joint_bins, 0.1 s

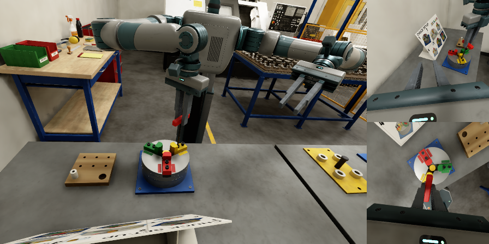R joints 89 22 -81 90 -91 98 99, 638 -68 234, 0 0 -100, -50 -86 0, 17. L joints 88 69 -80 119 -95 41 10, 658 247 353, 61 -57 -54, -68 -73 -1, 32. Torso joints 813. Base. Camera 1147 -49 567, -83 -2 -56, -10 99 12

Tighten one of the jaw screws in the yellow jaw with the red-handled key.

128 129 128 129 128 127 86 0 128 128 128 128 128 128 128 65 128 128 128 128
